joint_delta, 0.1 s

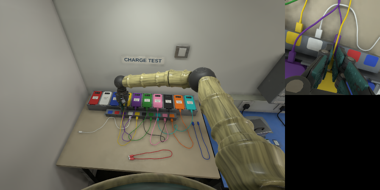R joints 81 21 74 77 -88 -72 71, 802 -9 884, -11 2 -99, 26 96 -1, 11. Torso joints 824. Base. Camera 130 -16 1675, 70 -14 -70, -19 -98 0

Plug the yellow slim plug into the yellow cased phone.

R499498502492501499494489 B500500500
